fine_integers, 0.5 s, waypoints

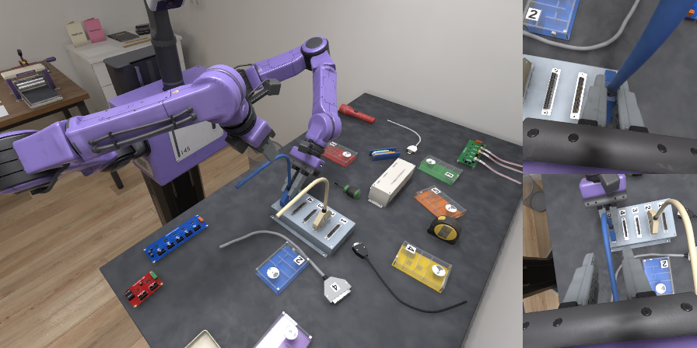R 440 -44 293, 3 53 -85, 100 -6 0, 32. L 446 59 89, -4 -68 -73, -100 6 0, 14. Base. Camera 769 -433 681, -49 56 -67, 76 65 -1
43995,-4389,29345,-19669,-18491,-5633,3167,44556,5889,8880,17226,-18305,6726,1382,0,0,0

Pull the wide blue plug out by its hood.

43918,-3599,28331,-19673,-18507,-5699,3167,44556,6384,10445,16671,-17735,7407,2,2,0,4
